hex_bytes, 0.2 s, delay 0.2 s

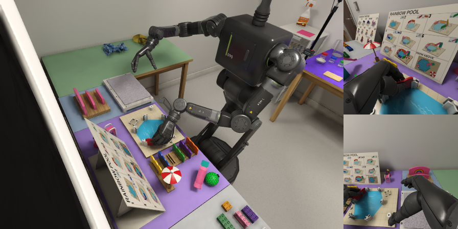R -104 620 995, 22 76 -61, -94 0 -34, 96, tips 15 -12 123, 21 106 124, 4 106 125, -13 107 122, -28 104 102. L -31 819 647, -58 81 -9, 1 11 99, 2, tips 15 -38 125, 21 -56 126, 4 -55 125, -12 -52 122, -27 -51 109. Base. Camera 884, 5 70 71, 100 -8 0

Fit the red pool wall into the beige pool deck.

800800800800800800000800800800800800800800800800800800800800800800800800800800800800EDC80C8598138027BB80C7FF7D38067FE7CD80A8047E07FC800800800
